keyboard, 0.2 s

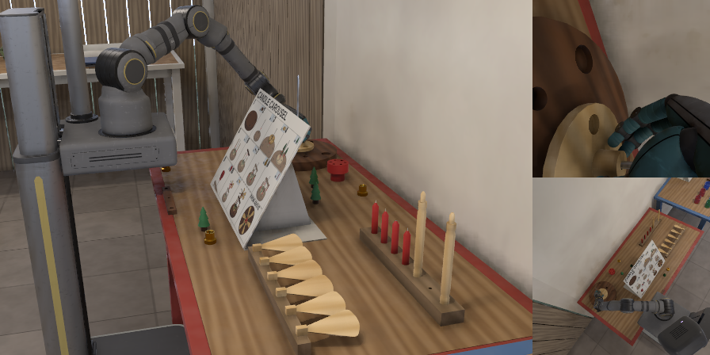R 86 531 1839, 10 86 -49, 98 -2 18, 27, tips 12 19 104, 20 59 105, 5 59 105. Base. Camera 594, -1 34 94, 100 2 0

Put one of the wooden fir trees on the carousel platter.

> a1 r9 w5 z7 thumb 0 -4 0 index 0 4 0 middle 0 4 0
